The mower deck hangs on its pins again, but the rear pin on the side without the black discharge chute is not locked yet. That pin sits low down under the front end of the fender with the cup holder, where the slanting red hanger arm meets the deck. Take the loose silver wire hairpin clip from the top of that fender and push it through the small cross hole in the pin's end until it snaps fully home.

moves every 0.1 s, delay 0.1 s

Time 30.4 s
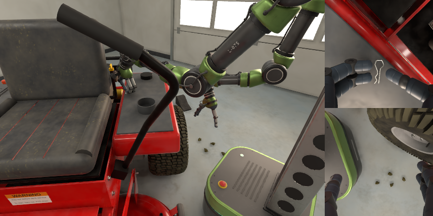C533 R565668480490599494433498574126t500425646i512574647m488574647e636587467 L453615471500600500431500572020t500519629i512482631m488482631e535571408

L501506500
L501505499
L501505499
L501506499t500500501
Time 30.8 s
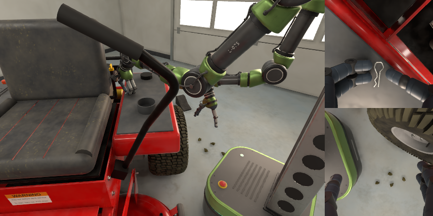C533 R565668480490599494433498574126t500425646i512574647m488574647e636587467 L453617471500600500431500572020t500519629i512482631m488482631e535571408

L501499499
hold
hold
Lt500500501
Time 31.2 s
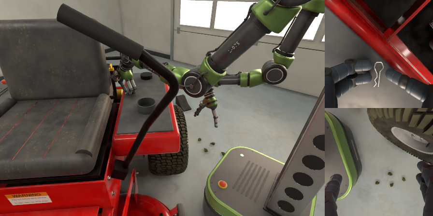C533 R565668480490599494433498574126t500425646i512574647m488574647e636587467 L453617471500600500431500572019t500519629i512482631m488482631e535571408

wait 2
L501501499t500495500i500505500m500505500
L501502499
Lt500495500i500505500m500505500
Lt500495500i500505500m500505500
